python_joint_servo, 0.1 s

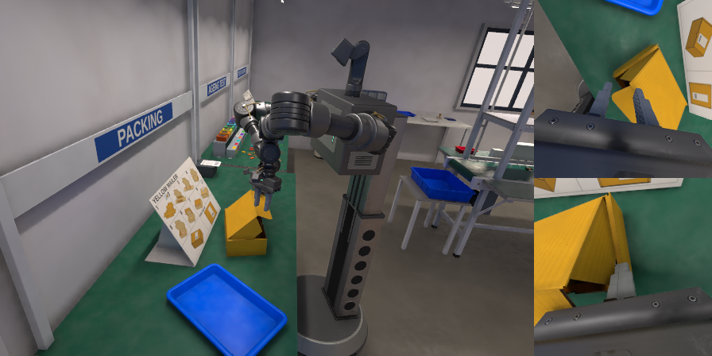R joints 82 5 -119 117 -63 -44 19, 417 -39 91, 37 17 -91, 2 -99 -17, 0. L joints 107 26 -117 129 -69 -3 51, 419 201 231, 7 5 -100, 65 -76 1, 36. Torso joints 835. Base. Camera 610 1115 774, -20 -89 -42, -98 18 8
right.servo_j([1.432, 0.091, -2.086, 2.044, -1.104, -0.775, 0.325])
right.gripper.move(0.000)
left.servo_j([1.872, 0.446, -2.041, 2.253, -1.203, -0.051, 0.885])
left.gripper.move(0.036)
torso.move(0.835)
base.move(0.000, 0.000, 0.000)

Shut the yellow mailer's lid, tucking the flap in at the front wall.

right.servo_j([1.414, 0.091, -2.092, 2.015, -1.087, -0.764, 0.291])
left.servo_j([1.850, 0.323, -1.988, 2.053, -1.227, 0.209, 1.167])
left.gripper.move(0.076)
torso.move(0.833)
